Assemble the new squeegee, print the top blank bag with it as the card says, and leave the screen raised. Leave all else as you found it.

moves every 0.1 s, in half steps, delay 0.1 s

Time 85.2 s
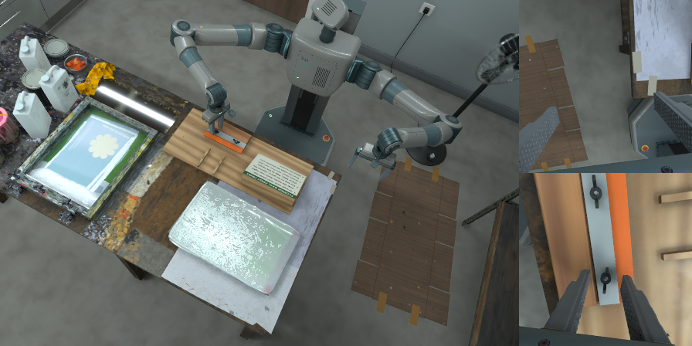C563 R486887500500600500438500422042e444814574 L646854436500600500408500538128e721810470

R500498500500372500500e501502496
R501500503500362500500
R501498503500360500500
R501498503500360500500
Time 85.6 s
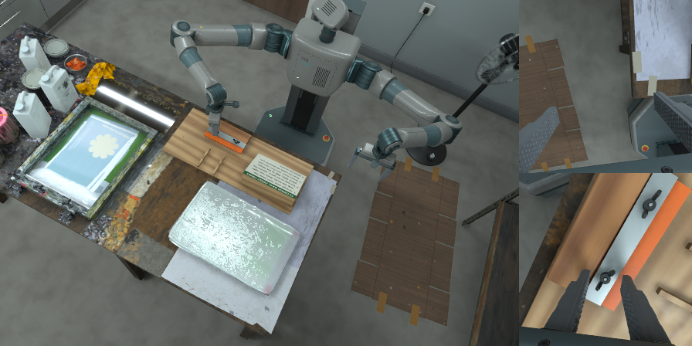C563 R486887500500600500511500401042e444815574 L646854436500600500408500538128e721810470

R499498502500360500500e499508497
R499500502500360500500
R500498500500360500500
R502498501500360500500e498506499
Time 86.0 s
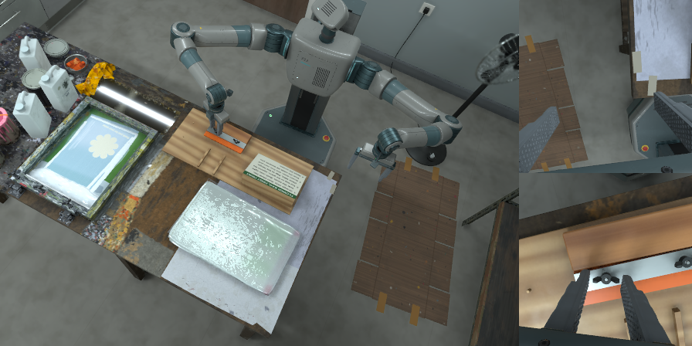C563 R485887499500600500581500441042e444817574 L646854436500600500408500538128e721810470

R501498503500360500500
R501498503500368500500
R501500503500406500500
hold
